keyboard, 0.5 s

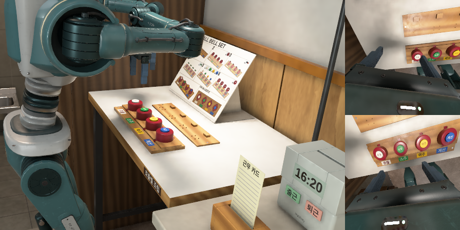R -95 392 1332, 0 100 0, 43 0 -90, 100. L -56 393 1530, 0 100 0, 9 0 -100, 100. Base. Camera 575, 3 37 93, 100 -7 0

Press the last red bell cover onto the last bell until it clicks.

R> a1 f1
